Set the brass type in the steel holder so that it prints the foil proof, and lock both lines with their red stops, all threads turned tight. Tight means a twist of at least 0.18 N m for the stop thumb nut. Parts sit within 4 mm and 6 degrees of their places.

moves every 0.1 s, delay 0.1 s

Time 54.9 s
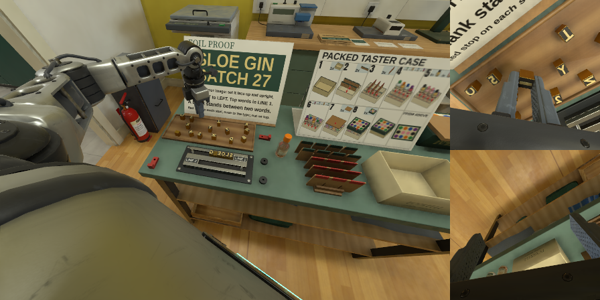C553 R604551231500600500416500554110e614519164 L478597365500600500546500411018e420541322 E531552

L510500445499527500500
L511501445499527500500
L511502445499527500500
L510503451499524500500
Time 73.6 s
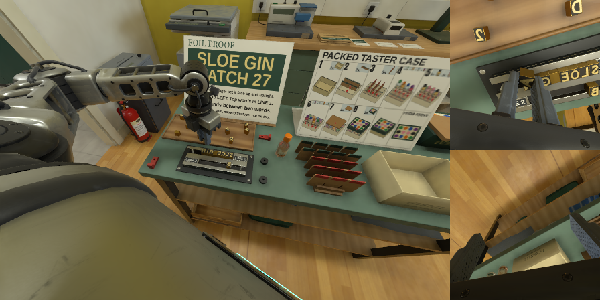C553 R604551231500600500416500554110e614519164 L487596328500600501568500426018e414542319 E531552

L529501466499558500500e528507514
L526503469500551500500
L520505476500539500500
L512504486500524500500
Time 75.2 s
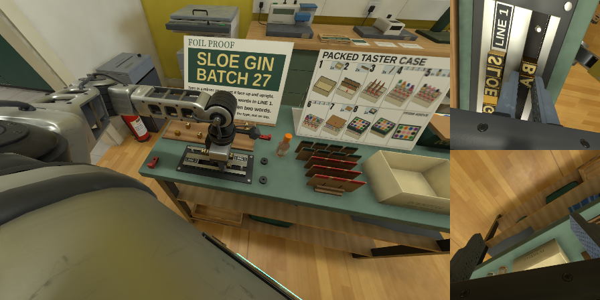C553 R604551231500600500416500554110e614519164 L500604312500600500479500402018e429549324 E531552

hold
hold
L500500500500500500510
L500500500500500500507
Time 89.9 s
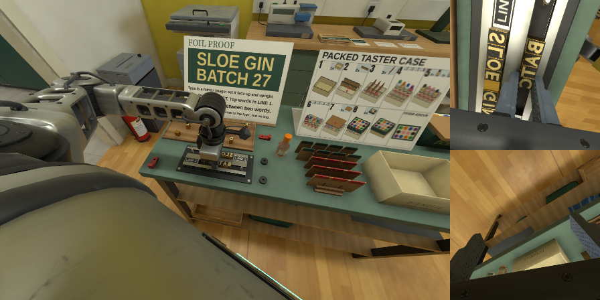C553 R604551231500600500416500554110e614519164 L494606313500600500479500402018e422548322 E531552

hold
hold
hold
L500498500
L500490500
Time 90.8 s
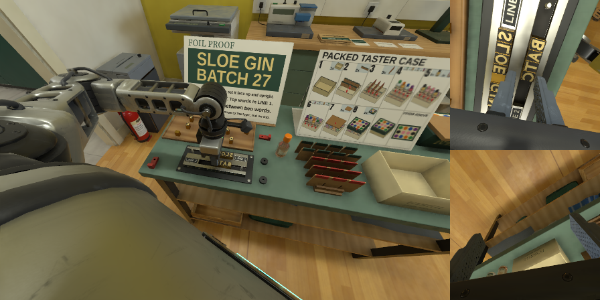C553 R604551231500600500416500554110e614519164 L495599315500600500484500401025e423546323 E531552

L530497541500467500500
L533499545500464500500
L534500546500463500500
L534500546501463500500
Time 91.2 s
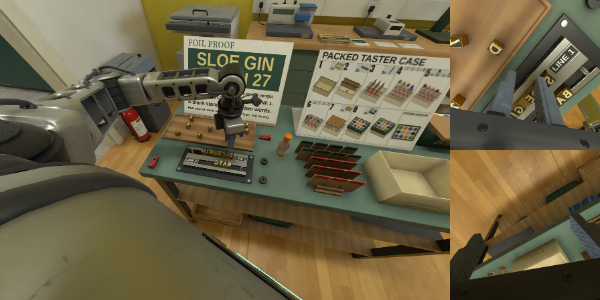C553 R604551231500600500416500554110e614519164 L508598331500600499529500404025e436548327 E531552

L532502544501465500500
L526508537501472499500
L519513527501479499500
L510510514501489500500
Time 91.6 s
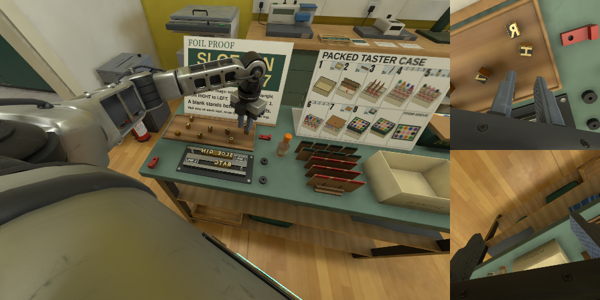C553 R604551231500600500416500554110e614519164 L522599349500600499572499431025e453549329 E531552

hold
hold
hold
L500506500500499500500
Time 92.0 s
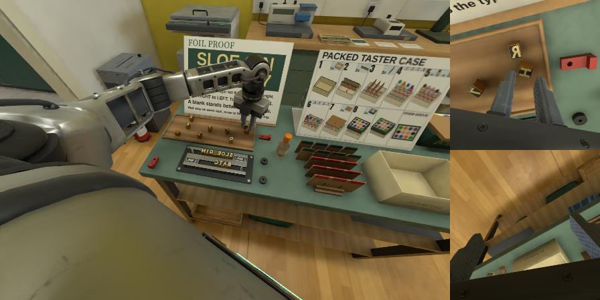C553 R604551231500600500416500554110e614519164 L524601353500600500579500438025e456550329 E531552

L500511500
L500515500500499500500
L500516500
L500511500
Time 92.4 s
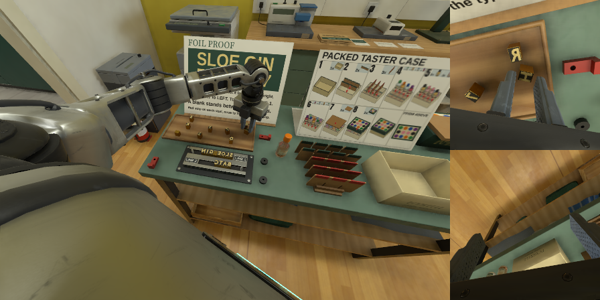C553 R604551231500600500416500554110e614519164 L524605353500600500580500439025e457551328 E531552

hold
hold
hold
L500500500500500500490
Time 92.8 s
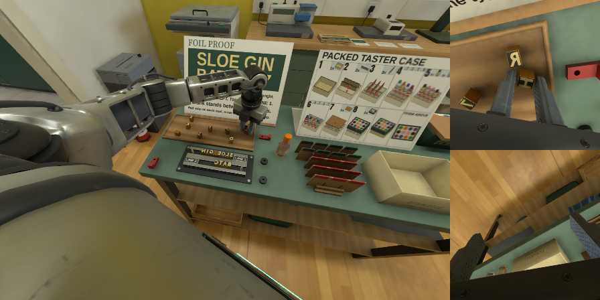C553 R604551231500600500416500554110e614519164 L524608353500600500580500439025e457552328 E531552

hold
hold
hold
L500491500
L500477500
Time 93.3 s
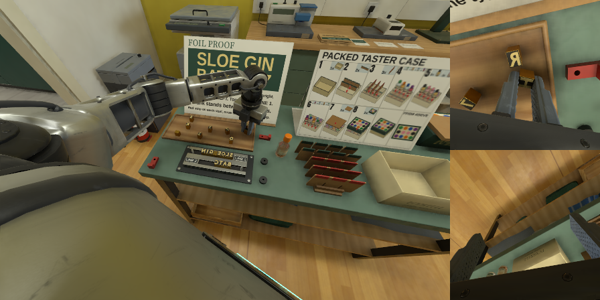C553 R604551231500600500416500554110e614519164 L524608353500600500580500439018e457552328 E531552

L495471495500504500500
L488476486500512500500
L478485475500521500500
L469493464500530500500
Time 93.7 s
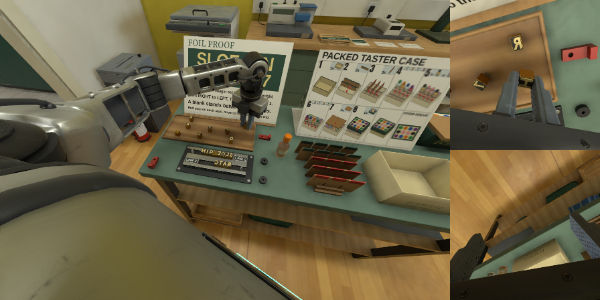C553 R604551231500600500416500554110e614519164 L522598350500600500574500433018e453549329 E531552

L463498456499536500500
L461500454499537500500
L462501455499537501500
L462502455499537501500
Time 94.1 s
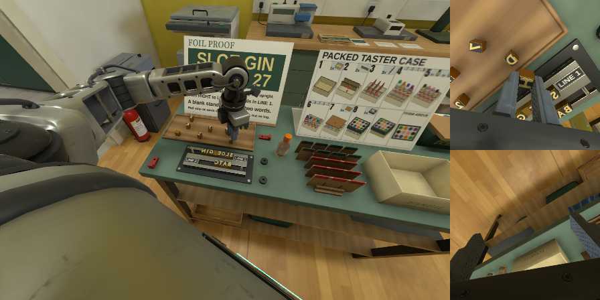C553 R604551231500600500416500554110e614519164 L506596333501600501533500405018e434547327 E531552

L466503460499533500500
L474506469499525500500
L484507480500516501500
L494504491500507500500
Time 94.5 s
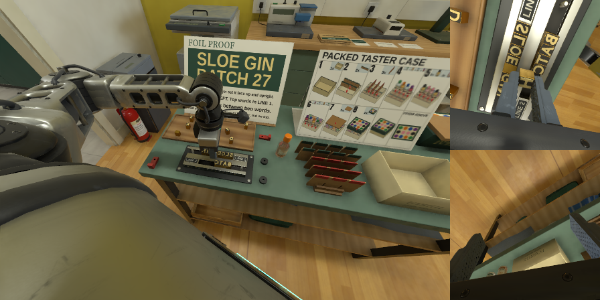C553 R604551231500600500416500554110e614519164 L492597316501600500485500401018e419545321 E532552

L499501498
hold
hold
hold
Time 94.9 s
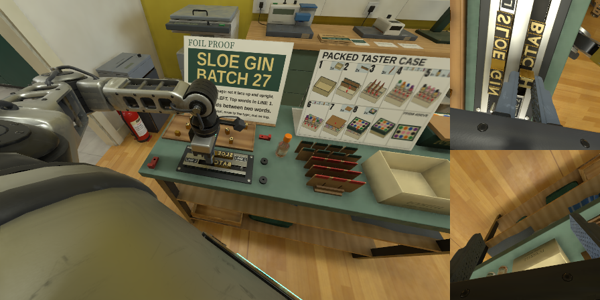C553 R604551231500600500416500554110e614519164 L490598314501600500479500402018e418544320 E531552

L500505500
L500511500
L501513500
L501512499
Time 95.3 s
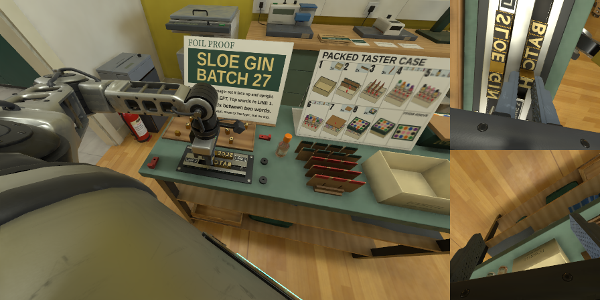C553 R604551231500600500416500554110e614519164 L490602314501600500479500402018e418545320 E531552

L501509500
L501507500
Le501498501
hold
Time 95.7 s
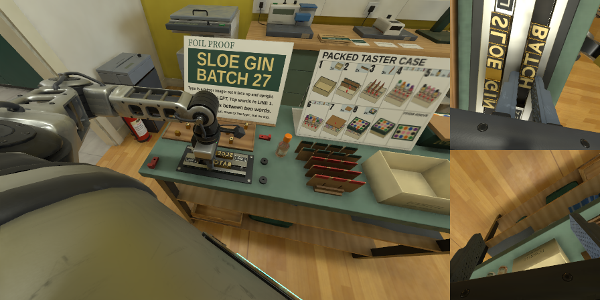C553 R604551231500600500416500554110e614519164 L490605314501600500479500402018e418547320 E531552

hold
L500500500
L500500500500500500510
L500500500500500500507
hold
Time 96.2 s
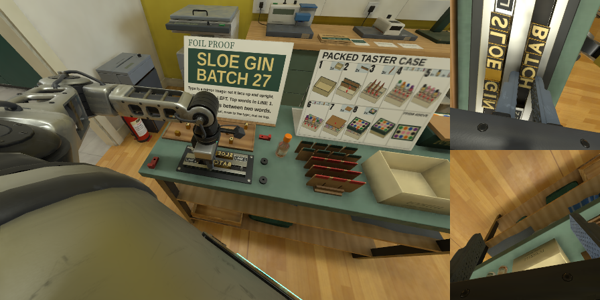C553 R604551231500600500416500554110e614519164 L490605314501600500479500402027e418546320 E531552

hold
L500499500
L500491500
L499482502500499500500
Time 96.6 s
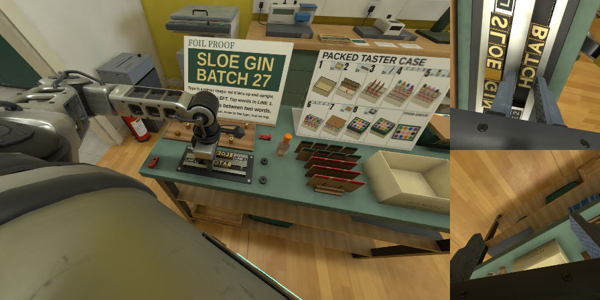C553 R604551231500600500416500554110e614519164 L490605314501600500479500402025e418546320 E531552

L491482509500490501500
L481487518500479500500
L470493530500467500500
L462498538499458500500
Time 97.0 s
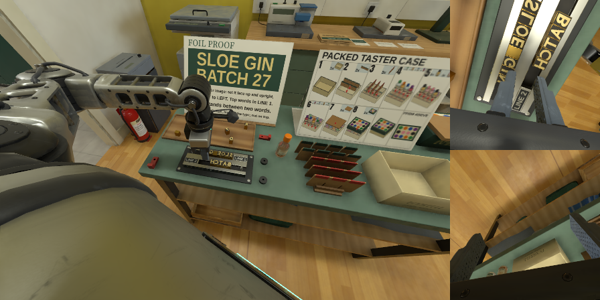C553 R604551231500600500416500554110e614519164 L485598320501600500501500400025e414542319 E531552

L459500541499454500500
L458500542500453500500
L458500542500454500500
L459502540501456501500
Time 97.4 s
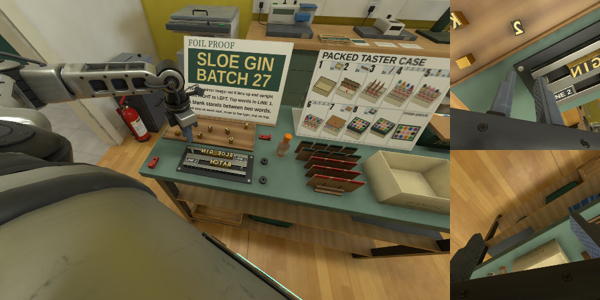C553 R604551231500600500416500554110e614519164 L467598338501600499566499425025e402535310 E531552

L467508532500464501500
L477513523500474500500
L488510512501486500500
L496503504
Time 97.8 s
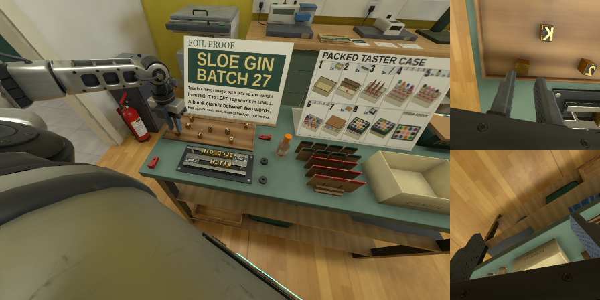C553 R604551231500600500416500554110e614519164 L455602351501600499594499465025e399533307 E531552

L499500500
hold
hold
L501505500500502500500
L501510500500503500500
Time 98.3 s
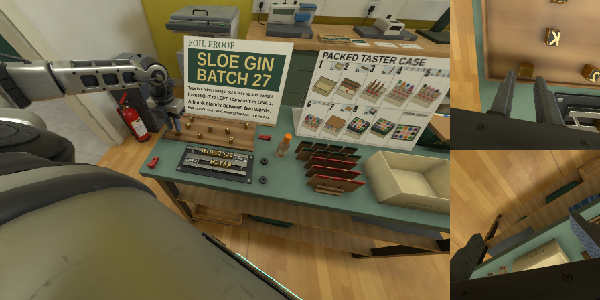C553 R604551231500600500416500554110e614519164 L454602352500600500594500466025e399532307 E531552

L500514500
L500515500
L500510500
hold
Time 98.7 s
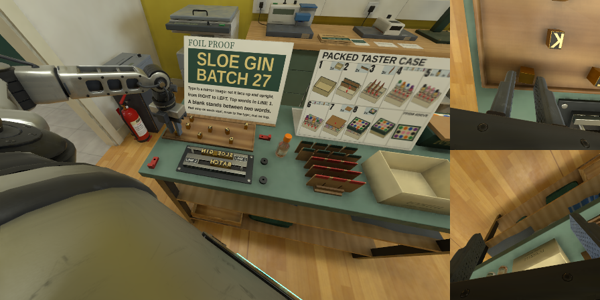C553 R604551231500600500416500554110e614519164 L454607352500600500593500463025e399534308 E531552

hold
hold
L500500500500500500490
hold
hold
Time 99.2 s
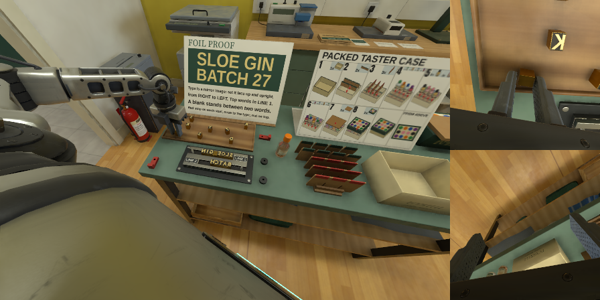C553 R604551231500600500416500554110e614519164 L454608352500600500593500463017e400534308 E531552

hold
L500492500
L500478500
L505471495500505500500
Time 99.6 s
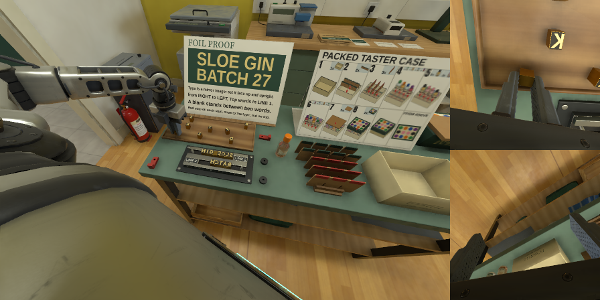C553 R604551231500600500416500554110e614519164 L454606351500600500593500463018e399534308 E531552

L512476487500515500500
L522485477500527500500
L531493466499537501500
L536498460500544500500
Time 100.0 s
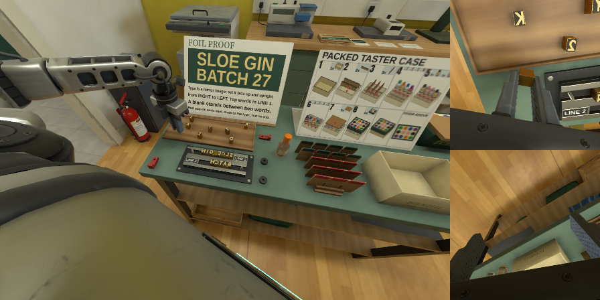C553 R604551231500600500416500554110e614519164 L461597344500600500578500437018e399532307 E531552

L538500460500546500500e512508513
L538500459499545500500
L538500460499545500500
L533503464500540500500
